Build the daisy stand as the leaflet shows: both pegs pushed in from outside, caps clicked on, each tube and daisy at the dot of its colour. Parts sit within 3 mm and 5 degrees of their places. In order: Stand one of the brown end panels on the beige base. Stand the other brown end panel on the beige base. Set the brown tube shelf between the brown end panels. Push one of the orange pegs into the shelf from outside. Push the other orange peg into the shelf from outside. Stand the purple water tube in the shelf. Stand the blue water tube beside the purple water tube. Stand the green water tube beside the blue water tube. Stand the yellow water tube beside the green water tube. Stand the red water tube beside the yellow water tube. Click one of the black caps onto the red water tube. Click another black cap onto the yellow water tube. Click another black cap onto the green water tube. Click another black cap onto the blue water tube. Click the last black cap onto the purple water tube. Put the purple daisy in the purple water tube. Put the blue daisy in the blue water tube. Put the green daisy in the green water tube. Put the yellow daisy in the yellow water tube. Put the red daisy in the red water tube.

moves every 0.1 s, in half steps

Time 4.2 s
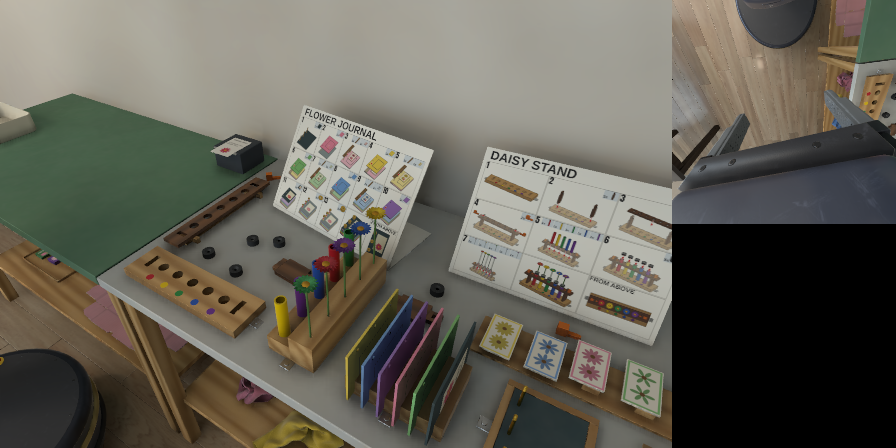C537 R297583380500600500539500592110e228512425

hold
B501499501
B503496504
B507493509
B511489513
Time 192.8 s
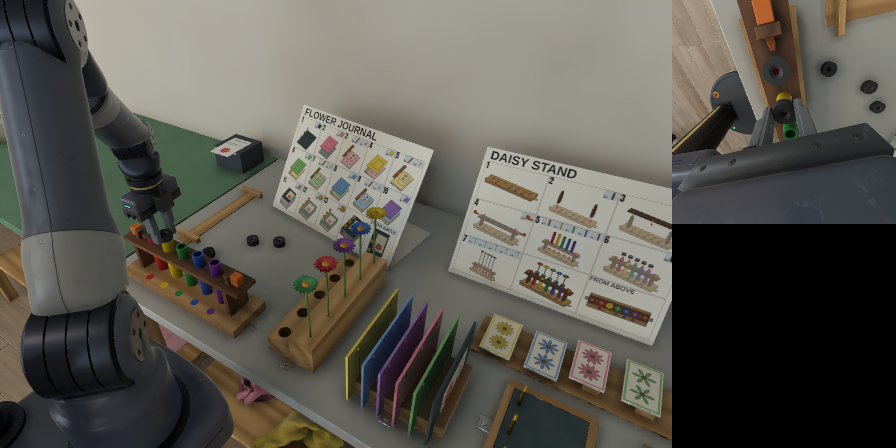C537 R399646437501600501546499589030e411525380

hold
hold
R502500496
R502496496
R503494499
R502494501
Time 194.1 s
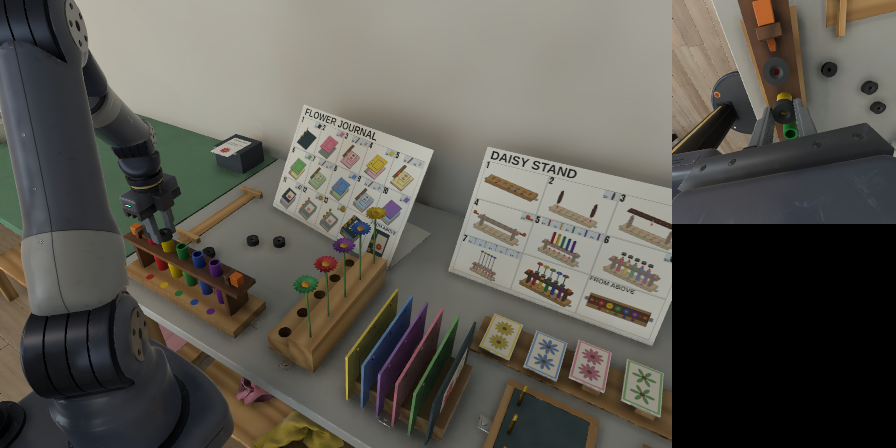C537 R399645437500600501546499589030e411525380

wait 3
R503500499
R503502499
hold
R501502498
R501502498
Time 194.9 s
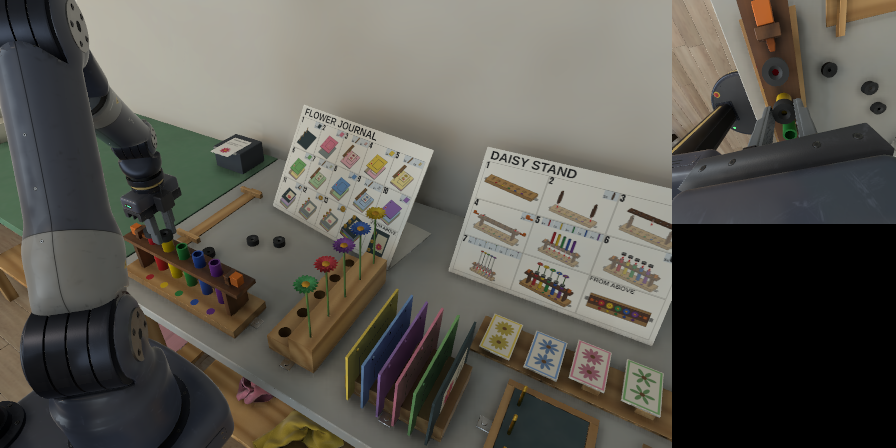C537 R399646437500600501546499589030e411526380

R501502498
R501504498
R501504498
R501502498
hold
hold
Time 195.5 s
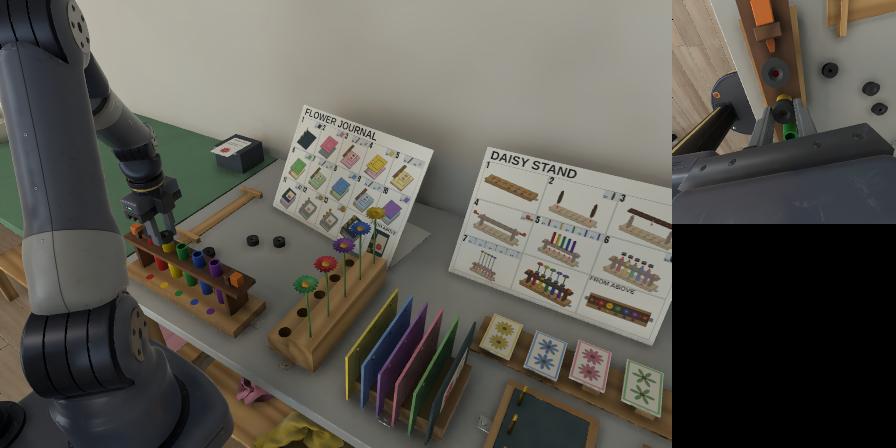C537 R399647438500600501546499589030e411526381

R502508496
R502518494
R502520494498500499500
R502522494
R503524493
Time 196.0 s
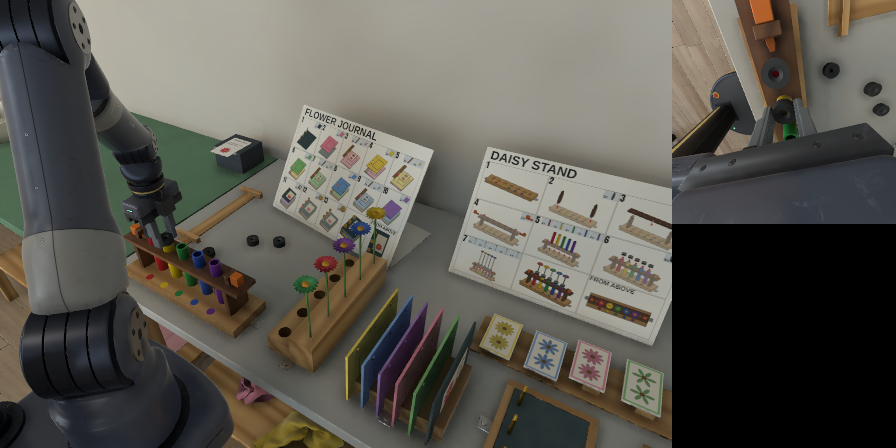C537 R399648437500600501546499589030e410527382

hold
hold
hold
R502514496
R503504497500500500512
hold
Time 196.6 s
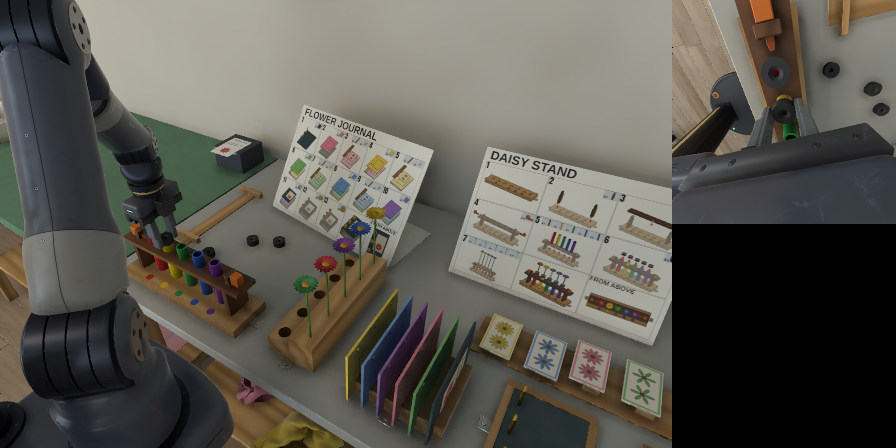C537 R399648437500600501546499589037e411527381

R502502496
hold
R501494498
R503480499
R504466502
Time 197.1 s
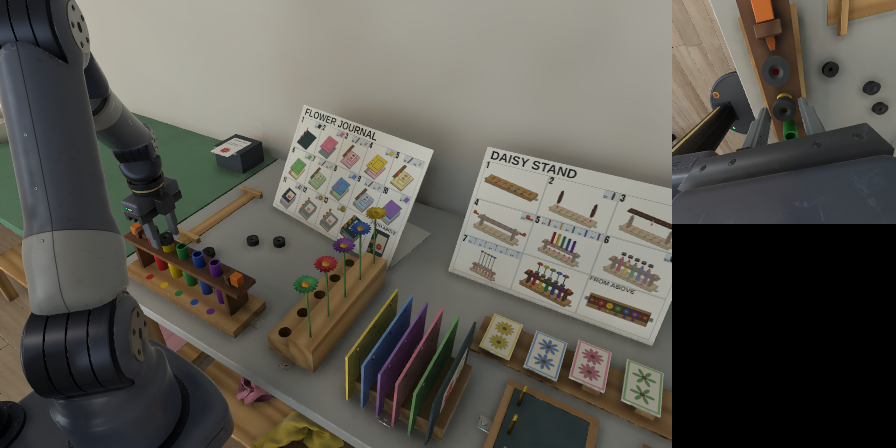C537 R399646437500600501546499589042e411526381

R517468507
R532480516
R554492530500502500500
R572502540500504500500
R586506548500504500500
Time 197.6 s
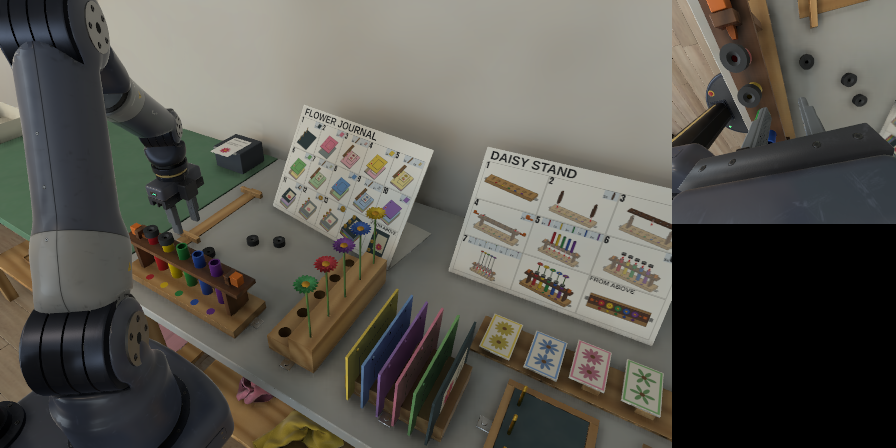C537 R413643445500600501548499588042e416526382

R594508554500504500500
R594512554500504500500
R595518552500504500500
R591530551501504498500
R588540549501504498500
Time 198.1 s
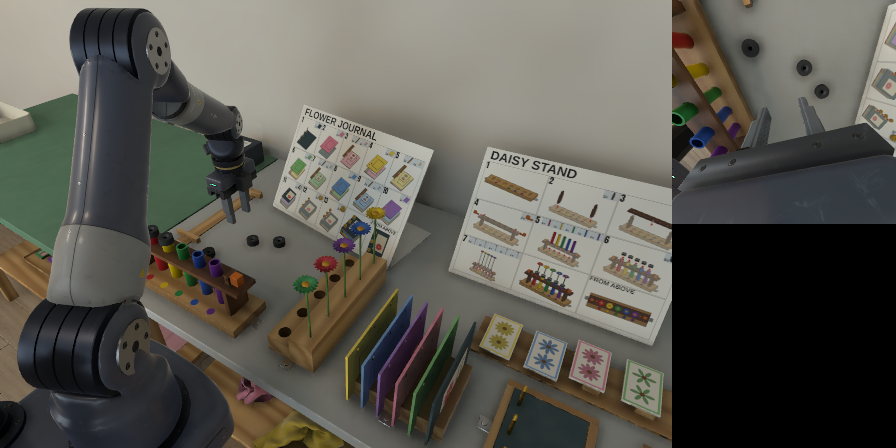C537 R438649460500600500551500586042e428535394

R580556546500504500500
R572568540500504500500
R558568532501504498500
R548562525501504498500
R529550515
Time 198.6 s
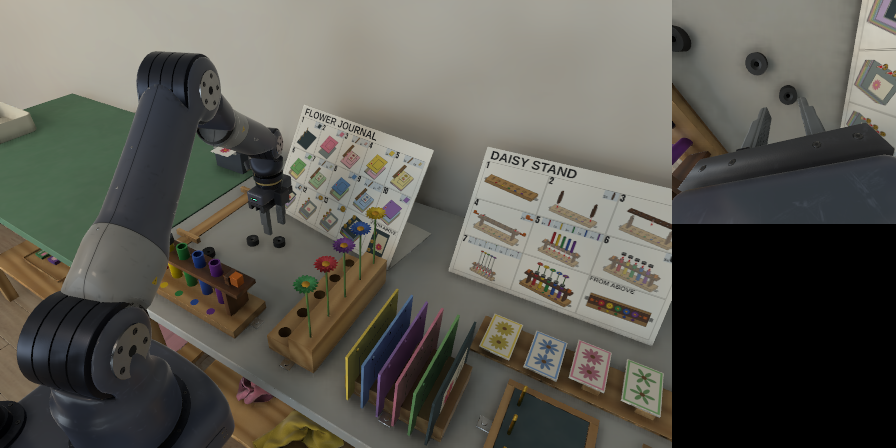C537 R454665470500600499554501584042e439552407

R513538506
R502518501
hold
R499500497
hold
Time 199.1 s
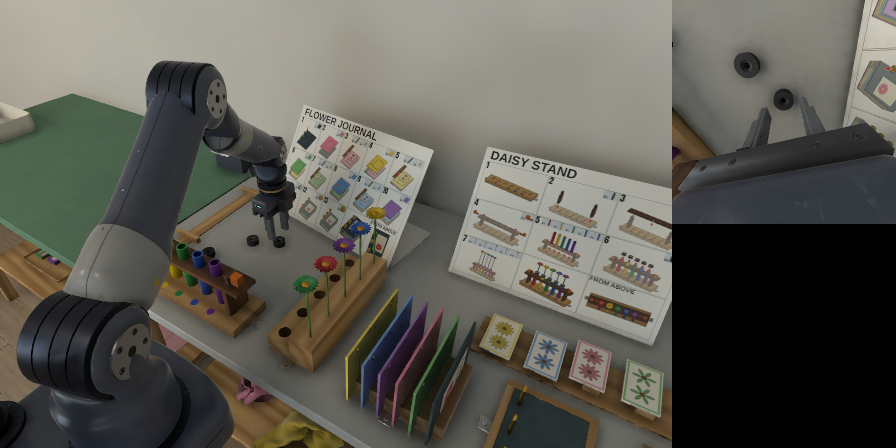C537 R455670471500600499554500584042e440556409

hold
hold
R499508497
R499520497
R499526497
R499526497502500501500
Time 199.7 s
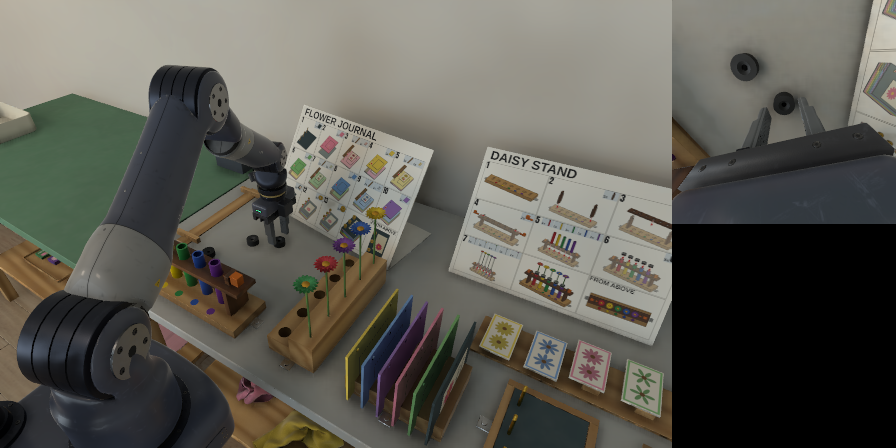C537 R455673471500600499554500584042e440559410

R499524497
R501520498
R501510498
hold
hold
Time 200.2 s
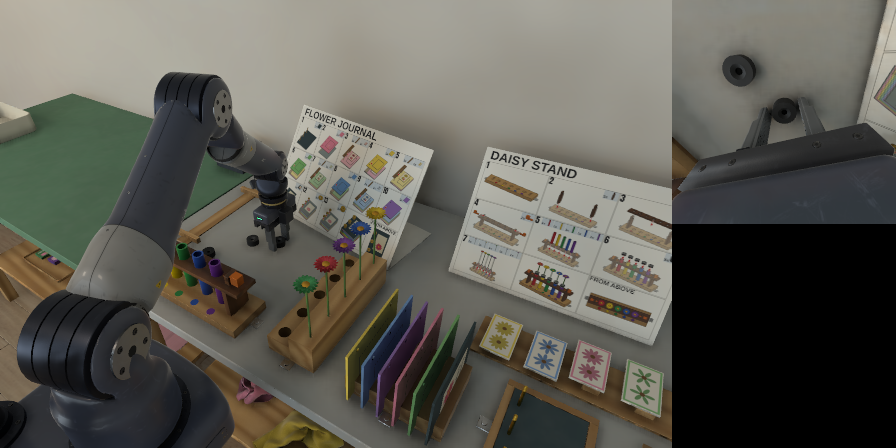C537 R455679471500600500554500584042e441561412

hold
R501498498500500500479
hold
hold
hold
hold
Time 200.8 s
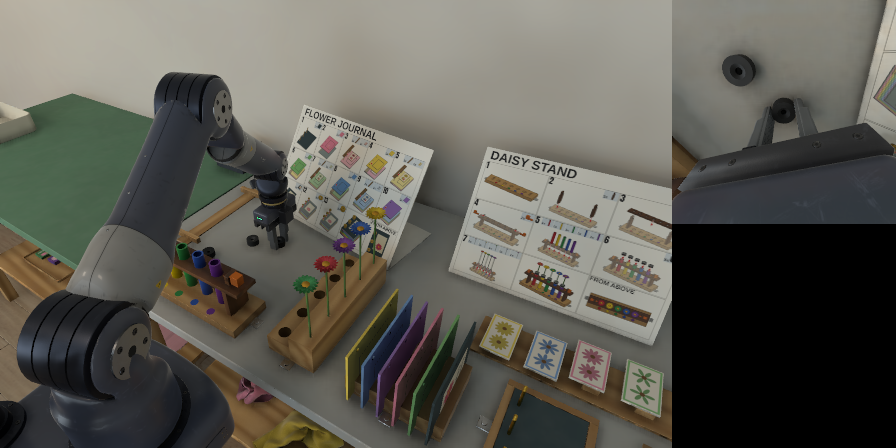C537 R455679471500600500554500584030e441561412

hold
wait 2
R499482497
R496464494
R485448485
R471438472500498500500
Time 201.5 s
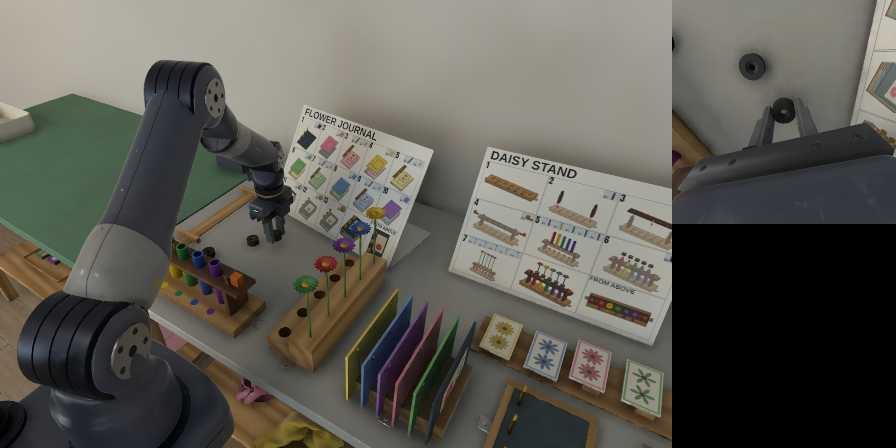C537 R453671469500600500554500584030e439556409

R458430460500496500500
R449428452500496500500
R441432446499496502500
R436440442499496502500
R433448438500496500500
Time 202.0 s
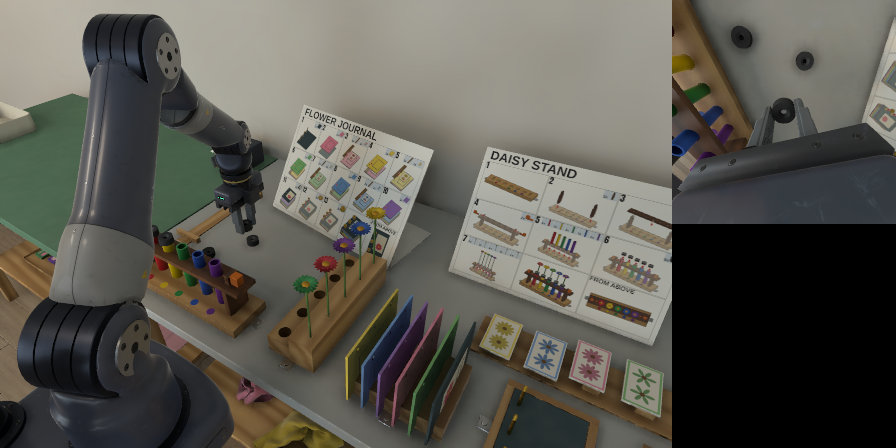C537 R437653455500600501550499586030e430538396

R430454435500496500500
R428460434499496502500
R428464434499496502500
R431466437
R436468442499496502500
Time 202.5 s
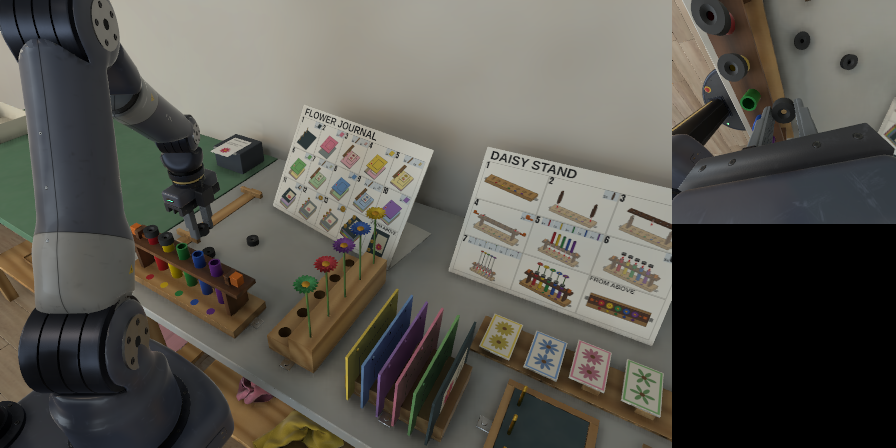C537 R418643438500600501548499588030e420525379

R447476451
R460488461500498500500
R475504476
R490516489
R498514495
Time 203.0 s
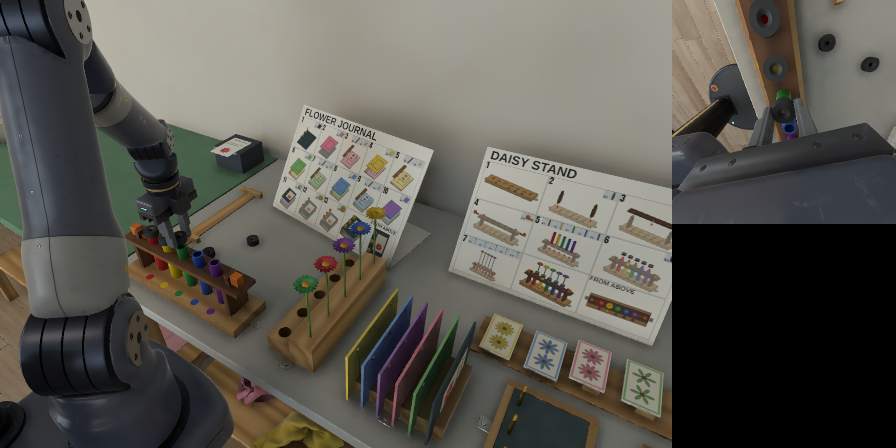C537 R410643430500600501546499589030e416521373

R501506498
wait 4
R501498498
hold
hold
R501506498
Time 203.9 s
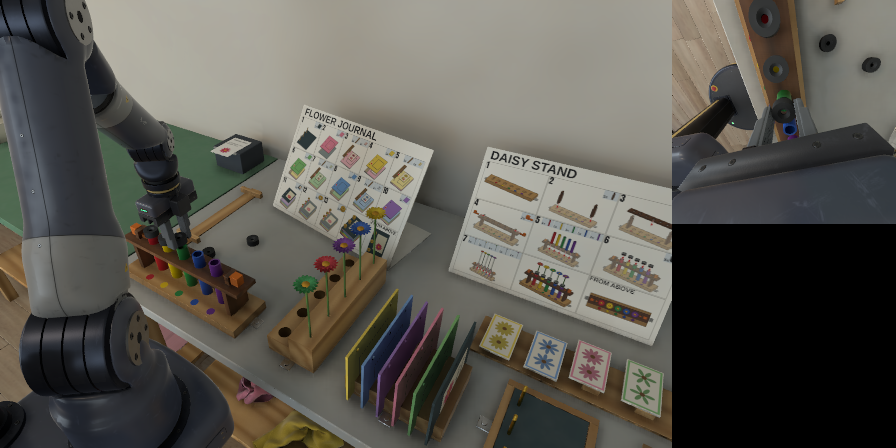C537 R410643430500600501546499589030e416522374

R503512499498500499500
R503512499
R501508498
R501504498
R501504498
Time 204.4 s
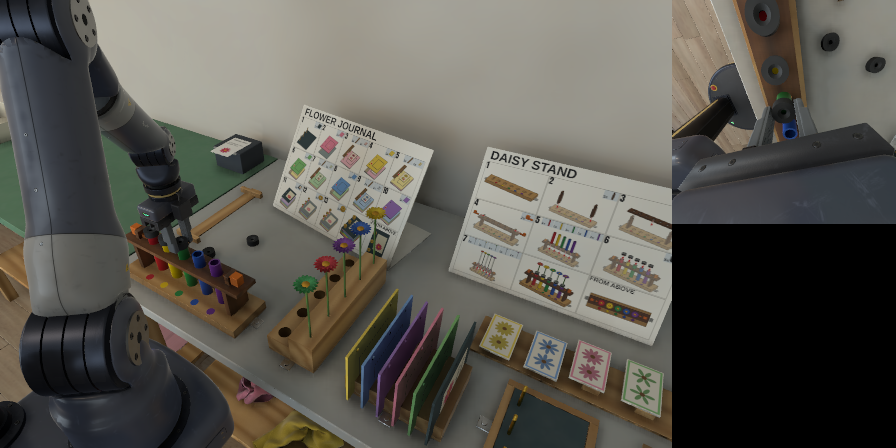C537 R410646430500600500546500589030e416523376

R501504498
R501504498
hold
hold
hold
R502508496
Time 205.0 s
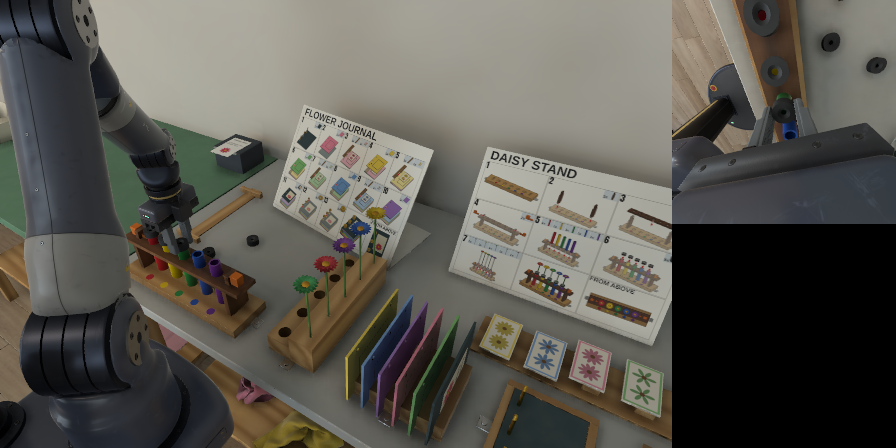C537 R410647430500600500546500589030e416523377

R502516494
R502520494
R501522494497500501500
R501524492
hold
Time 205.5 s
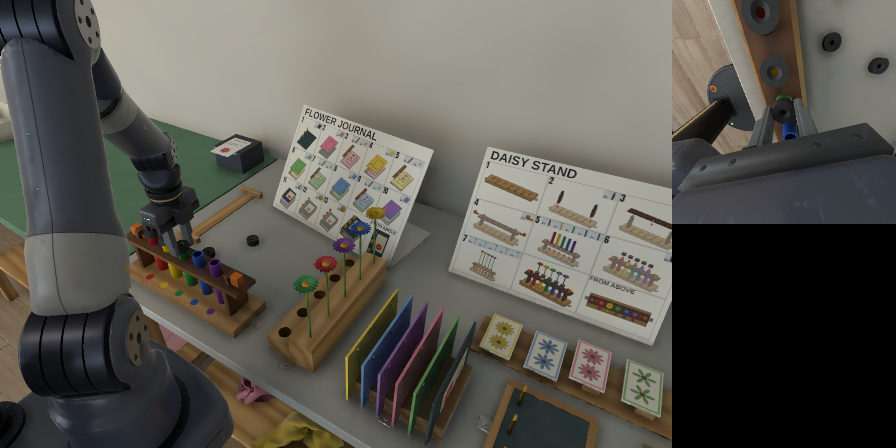C537 R410648430500600500546500589031e416524378

hold
R502512496498500499500
R502504496500498500511
R501502498
hold
R501498498
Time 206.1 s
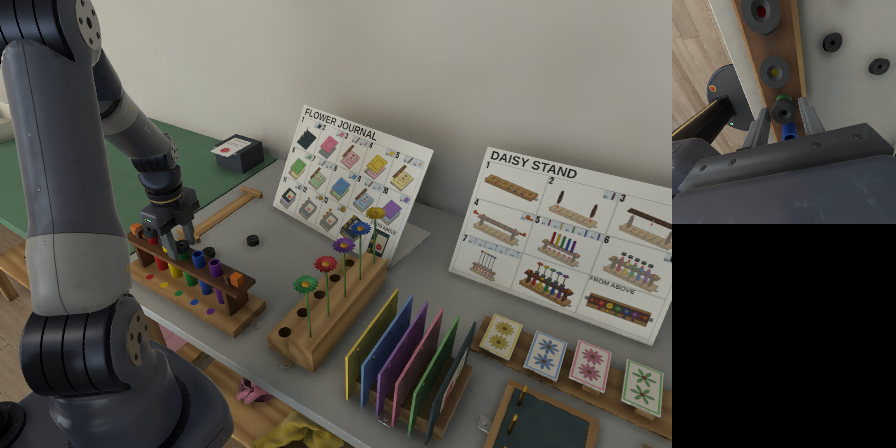C537 R410649430500600500545500589041e416524378

R501494498
R503480499
R504466502
R511466514500502500500
R523476532500502500503
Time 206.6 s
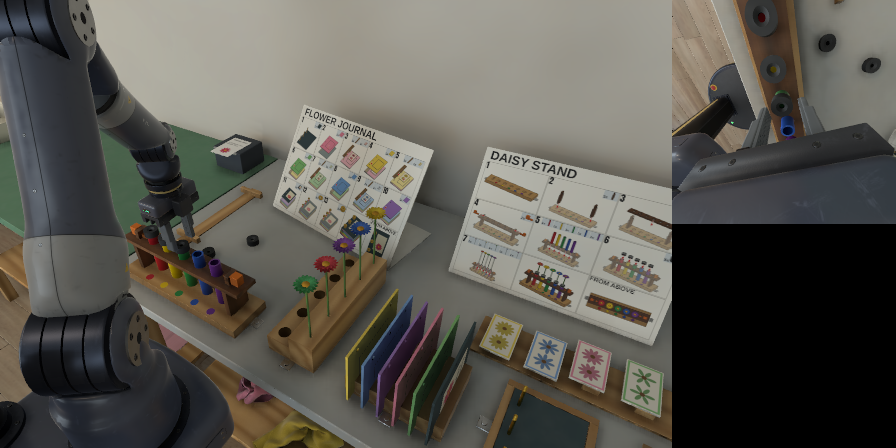C537 R411643432500600500546500589041e417522375

R538486553500504500500
R550494572500504500500
R557500584500504500500
R559504589500504500500
R558524586500506500500
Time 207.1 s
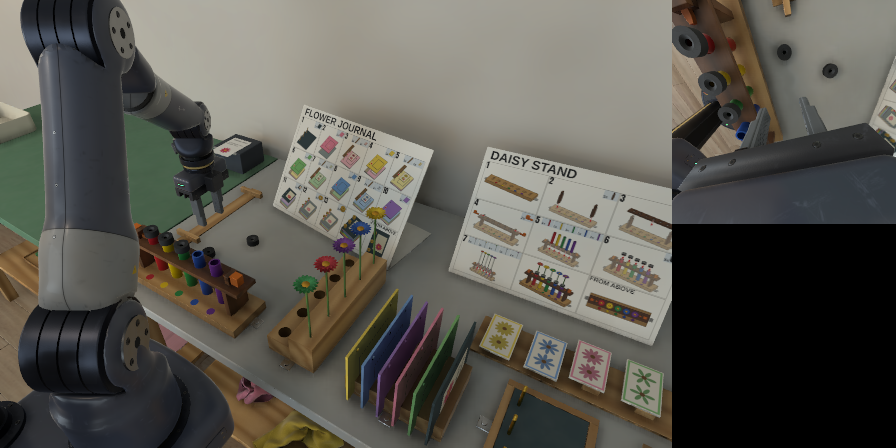C537 R424642452499600500549500587044e422529387

R553548578501506498500
R546570566501506498500
R538582553
R530584541502504501500
R522576534503504499500
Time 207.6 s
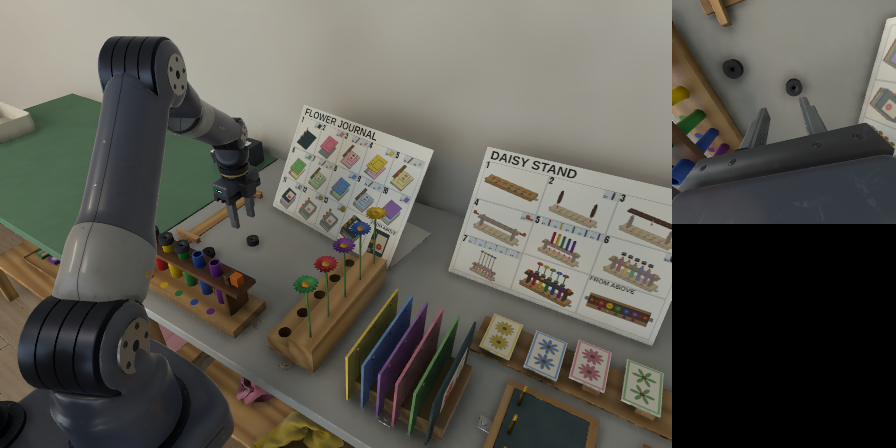C537 R436660470500600499553501585044e429548405

R515558520
R506540507
R502518501
hold
hold
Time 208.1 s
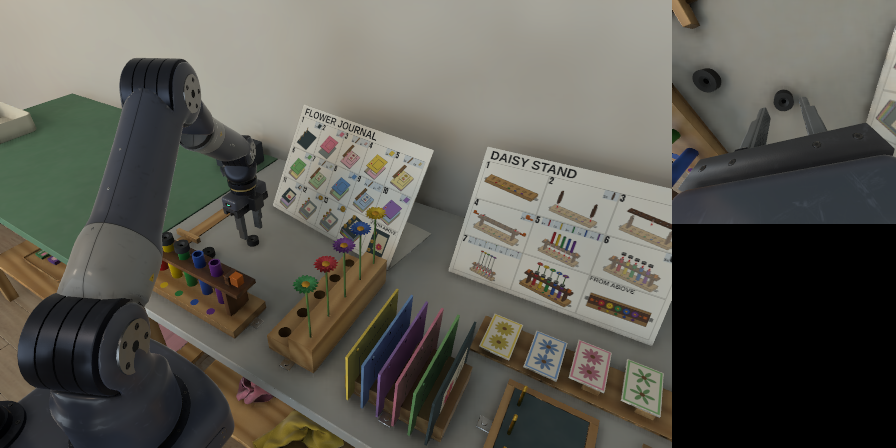C537 R438670473500600500554500584044e430555410

R500498496
R499500497
R501510498
R501520498
R501526498
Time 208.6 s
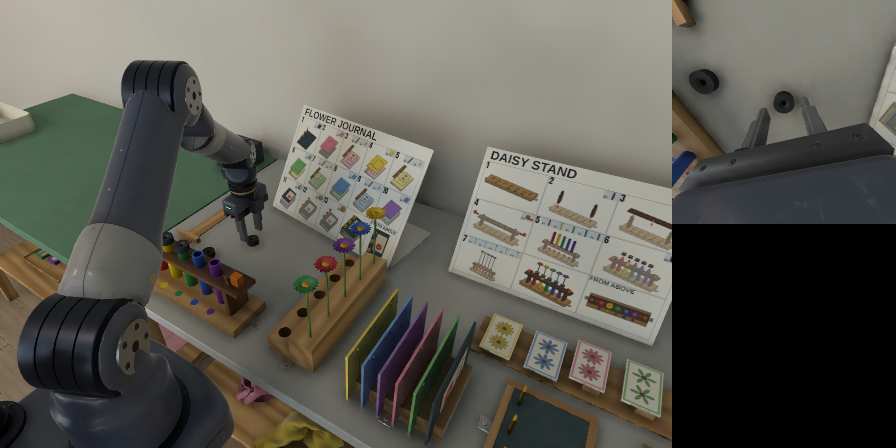C537 R438673473500600500554500584044e430557411

R499526497
R499524497
R501520498
R502512496
hold
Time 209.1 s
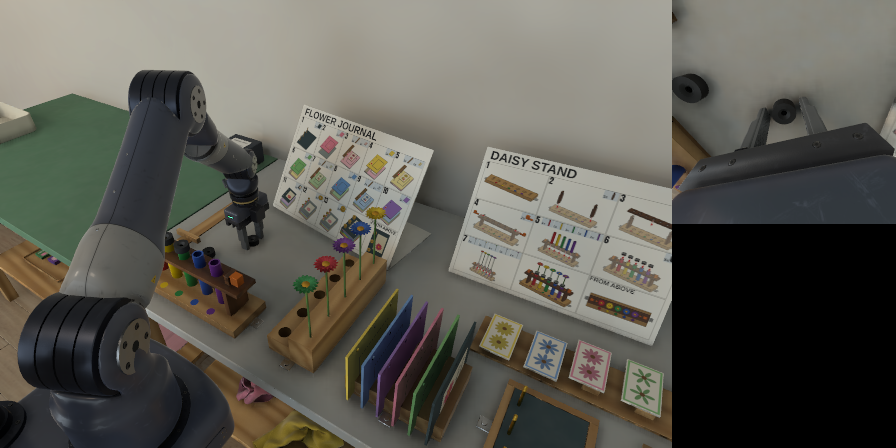C537 R438679473500600500554500584044e430561413

R502498496500502500476
hold
hold
hold
hold
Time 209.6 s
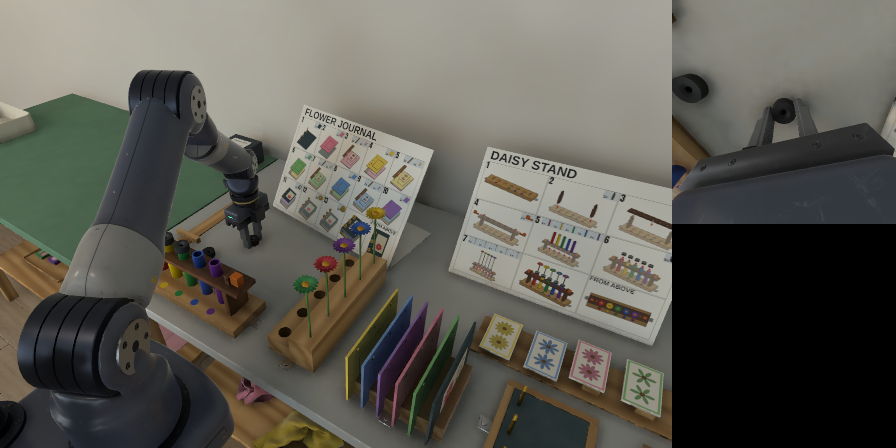C537 R438679473500600500555500584031e430561413

hold
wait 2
R499482497
R499462493
R492442477500498500500
R487430460499496502500
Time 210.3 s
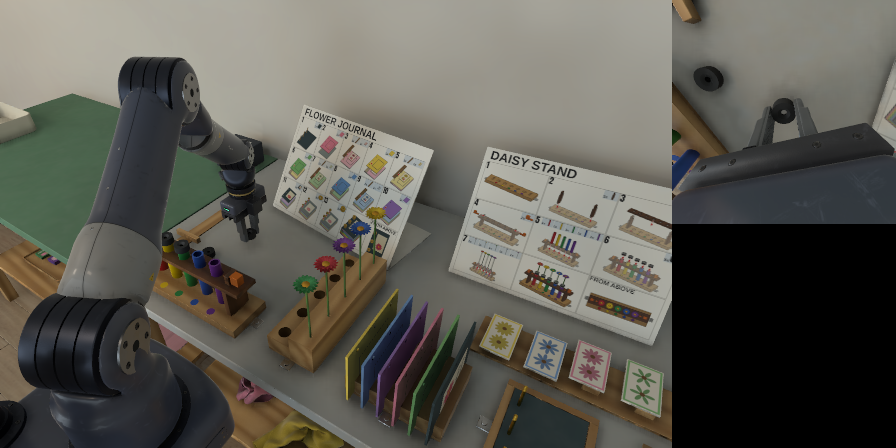C537 R436670470500600500554500584030e430555410

R482422442499496502500
R477422431500496500500
R473428423500496500500
R470436413500494500500
R468446408
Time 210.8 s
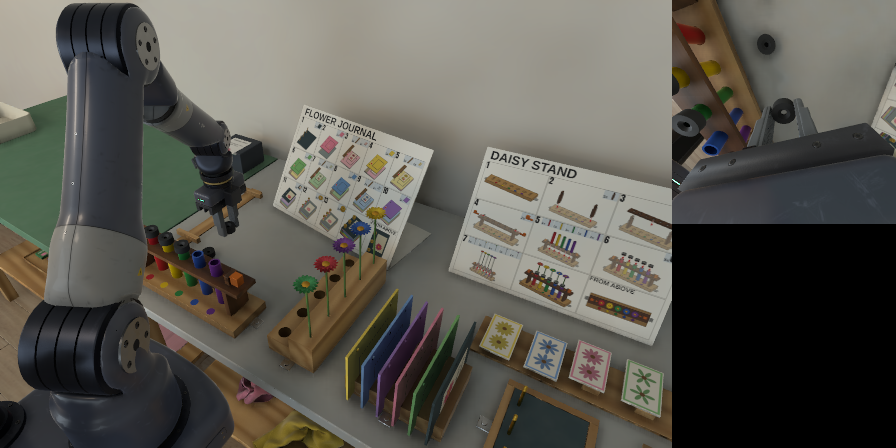C537 R429651449500600501550499587030e425534392

R469452406497496501500
R469456406497496501500
R468462412500496500500
R475472426500496500500
R483482445
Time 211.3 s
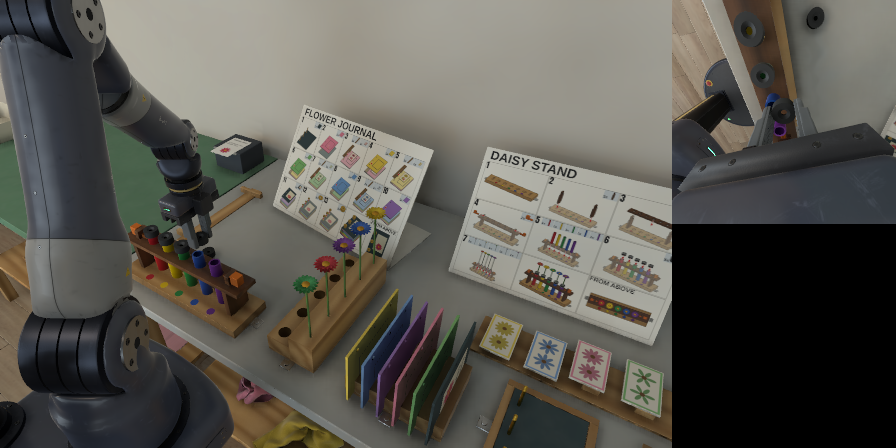C537 R422641428500600501547499588030e421520371

R489500465
R495516482
R499516493
hold
hold
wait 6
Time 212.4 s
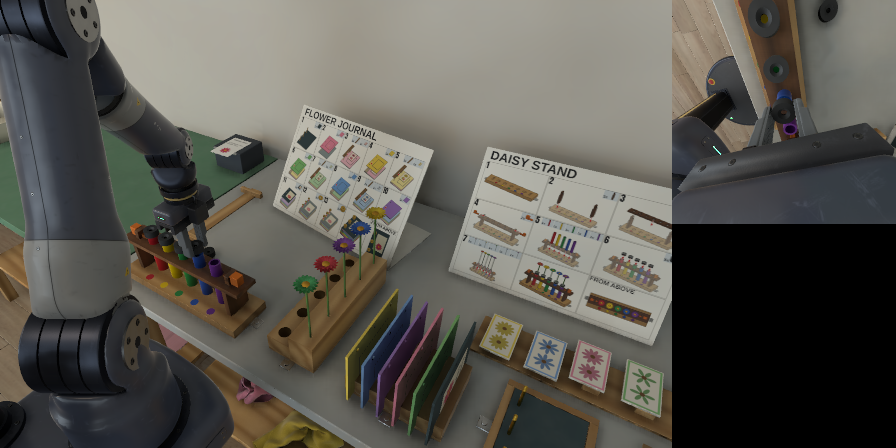C537 R420643423500600500547500588030e420519369

R500508500
R499514502
R500512500
R500506500
R501506498
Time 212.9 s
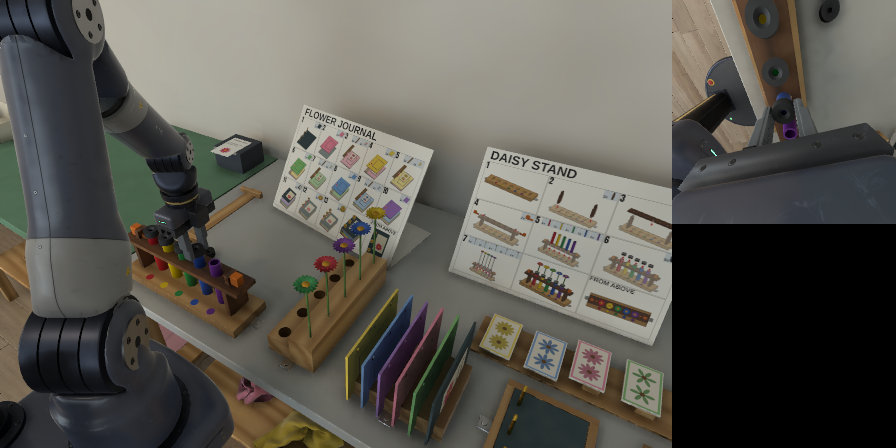C537 R420646424500600500547500588030e420521372

R501506498
R501504498
R501504498
hold
hold
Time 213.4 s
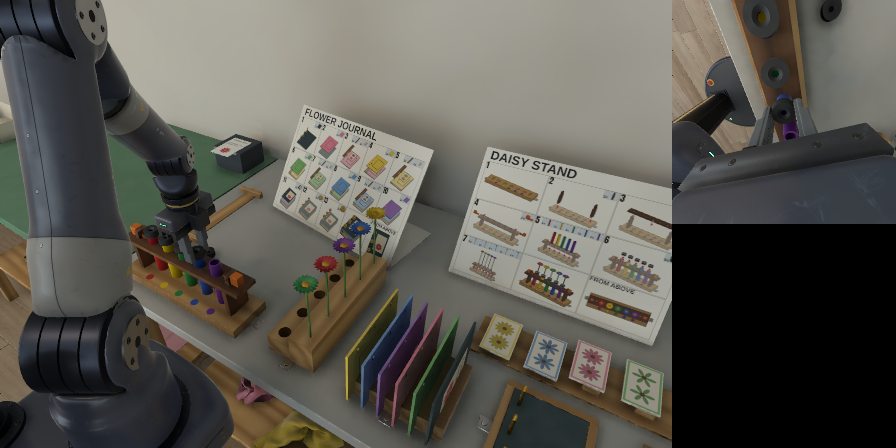C537 R420647424500600500547500588030e420521373

hold
R501506498
R502516496498500499500
R502520494
R501522494
R501524494
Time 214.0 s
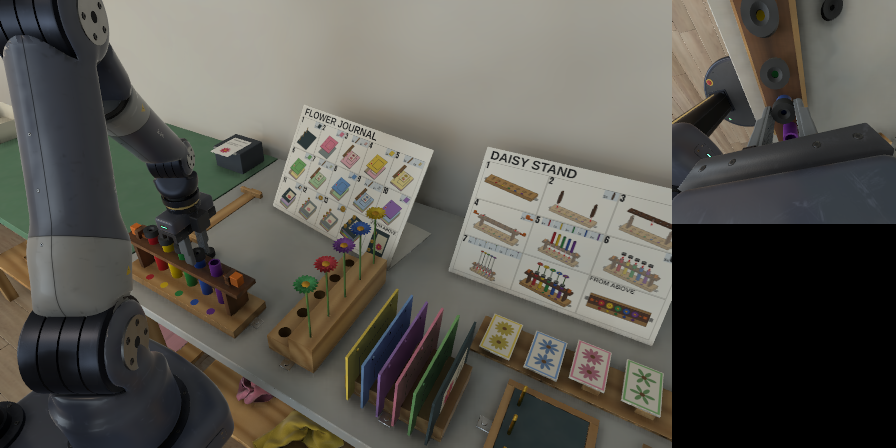C537 R420649424500600500547500588030e420522374

hold
hold
R502512496
R501504498500500500511
R501502498
hold
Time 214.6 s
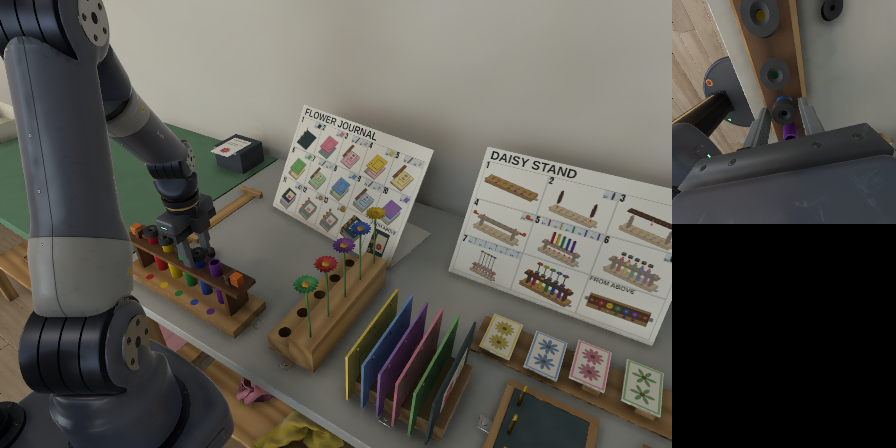C537 R420649424500600500547500588041e420522374

hold
R501496498
R501484498
R500470500
R497466512
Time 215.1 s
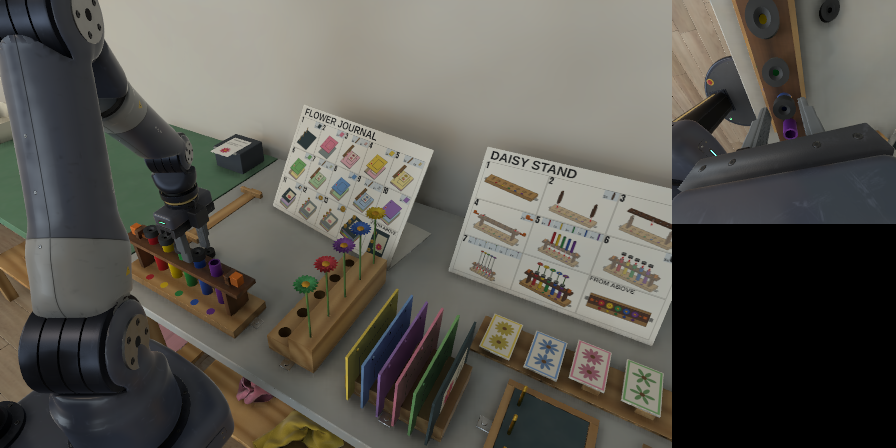C537 R420646424500600500547500588041e420520372

R494472528500500500503
R488484552500502500500
R485494570500504500500
R483500580500504500500
R482506582500504500500
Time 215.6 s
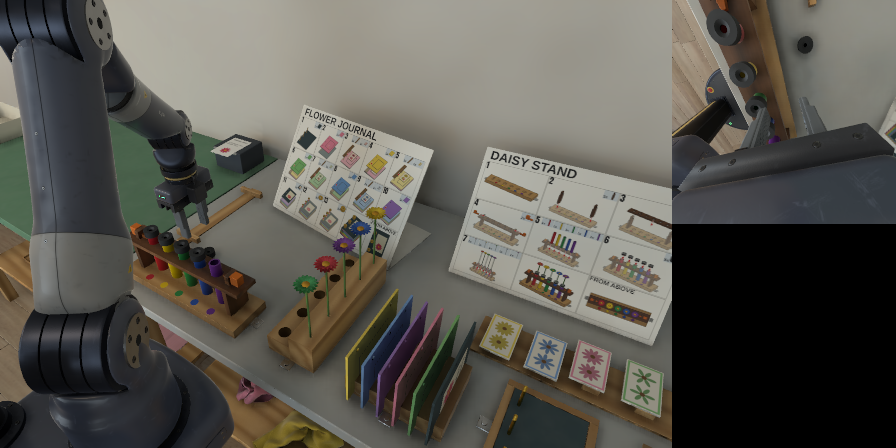C537 R416642439501600500549500587044e419524379

R484530576500504500500
R485554570502506501500
R489574556502506501500
R490582544502504501500
R492580534502504501500
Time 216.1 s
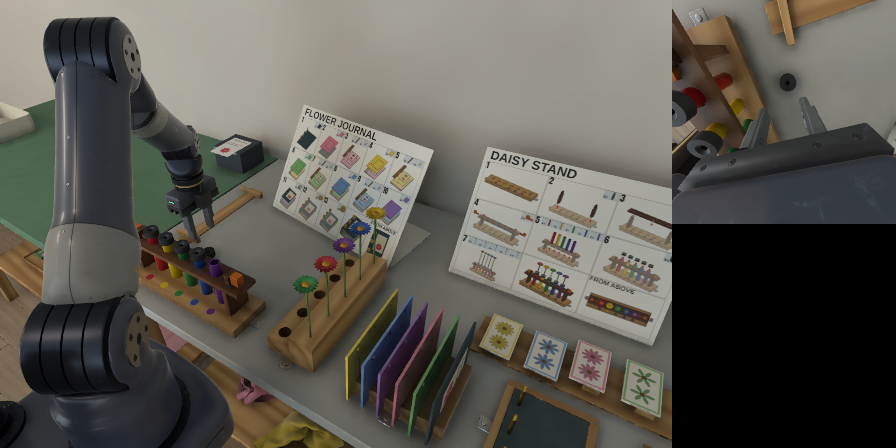C537 R412660458500600500553500585044e416539398

R495570526
R498550514
R498534504
R500516500
R501504498
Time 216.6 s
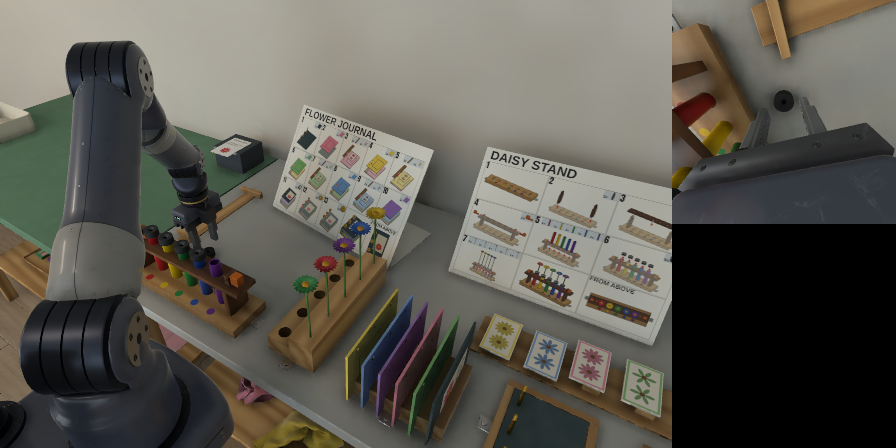C537 R411670461500600500554500584044e415548406

hold
hold
R502510496500502500500
R502522496
R501528498
R499528497
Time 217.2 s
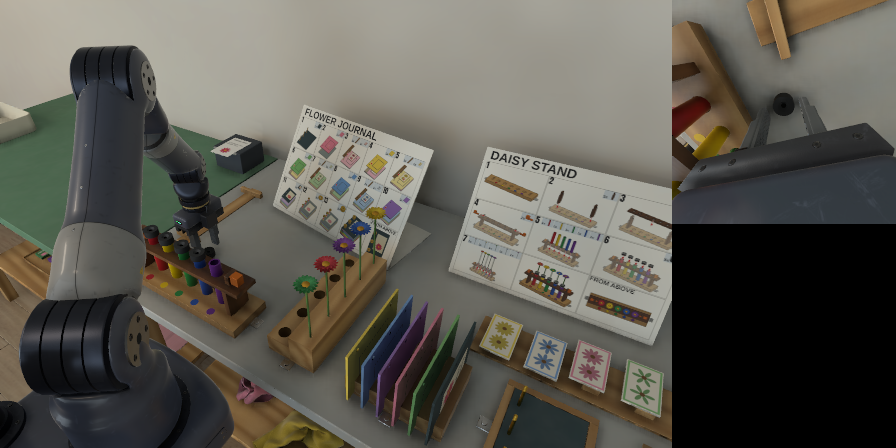C537 R411675461500600500554500584044e415551408

R500526496
R502520496
R501510498
R501502498
R501502498500500500476
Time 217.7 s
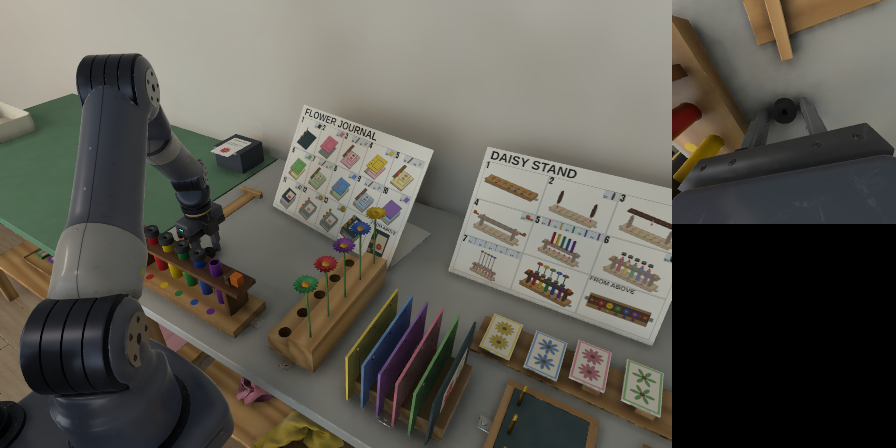C537 R411679461500600500554500584044e415553409

hold
hold
hold
hold
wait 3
R501486498
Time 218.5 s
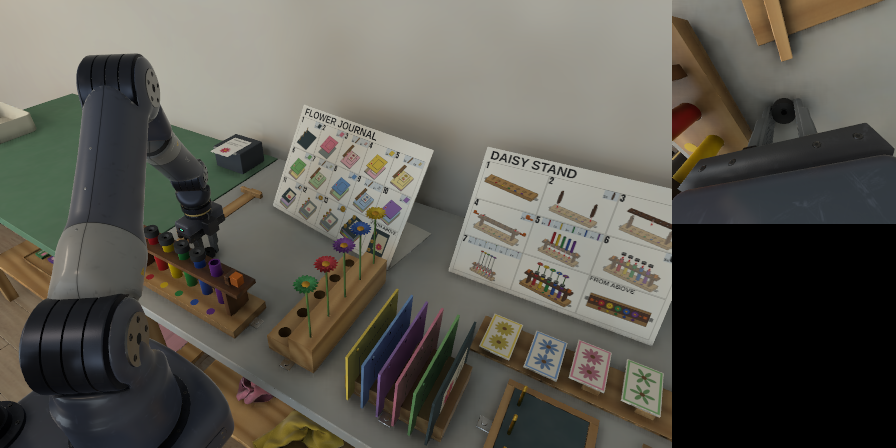C537 R411679461500600500554500584030e415553410

R502468496
R506444487
R510430478500498500500
R513416471500496500500
R513410464500496500500
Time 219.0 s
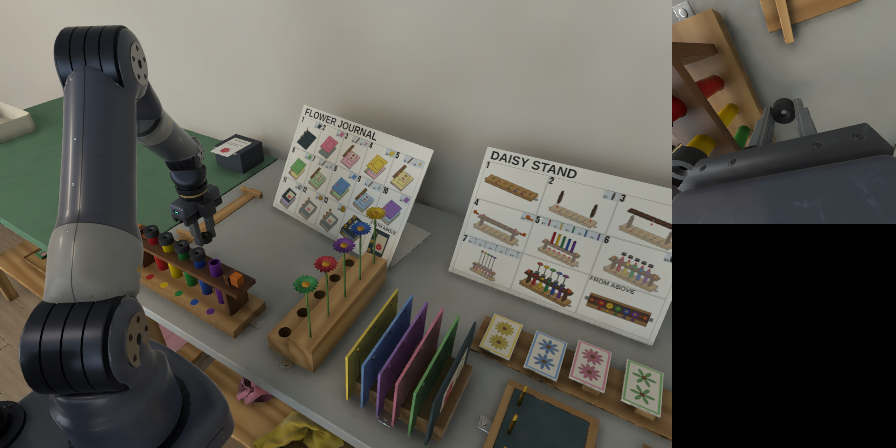C537 R414661456500600500553500585030e417542401

R516408459500496500500
R520412454
R526420446499496502500
R529432434
R533460423498496499500
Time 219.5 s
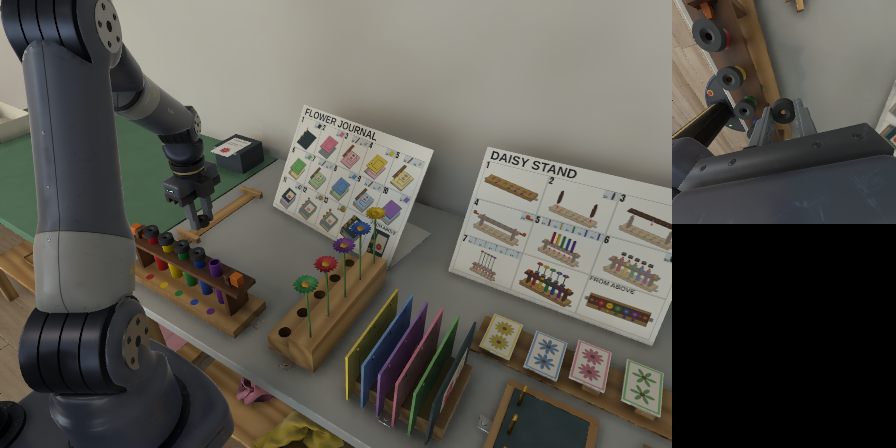C537 R420640441499600501550500587030e420525381

R536484417498496499500
R537494416500496500500
R537496416500496500500
R533500425
R525506441498498499500
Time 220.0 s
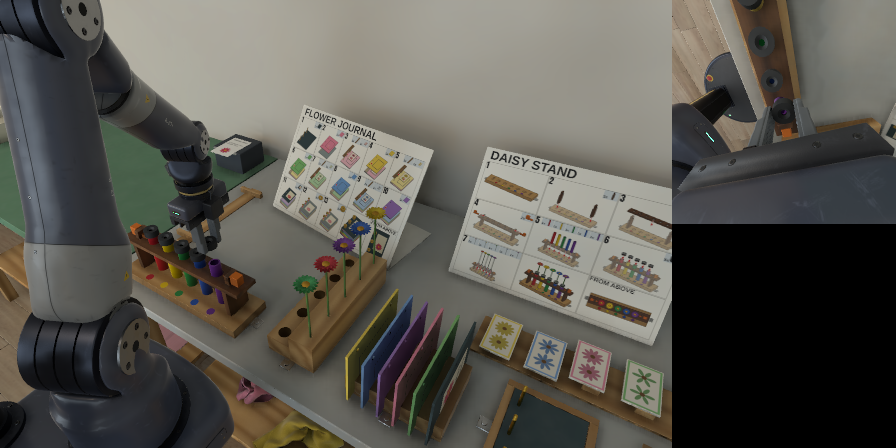C537 R429639420499600500547500588030e423518365

R515516465
R509522484
R502516494
hold
hold
hold
